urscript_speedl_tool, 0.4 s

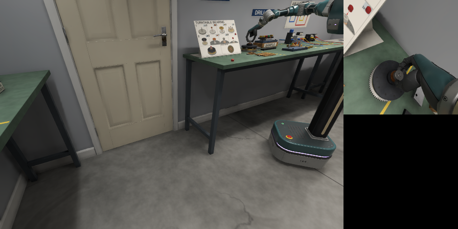R 742 157 1656, 0 100 0, -69 0 72, 24, tips 15 27 124, 24 67 125, 6 65 124, -10 43 56, -22 42 51. Base. Camera 1100, -1 50 87, 100 2 0

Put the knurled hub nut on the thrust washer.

speedl(in_tool([0.003, -0.001, -0.001, -0.01, 0.00, 1.81]), a=5)
rq_move(230)
set_thumb([-0.002, -0.016, 0.006])
set_index([0.002, 0.009, 0.002])
set_middle([0.000, 0.007, 0.001])
set_ring([0.000, 0.000, 0.000])
set_little([0.000, 0.000, 0.000])
set_base([0.000, 0.000, 0.000])
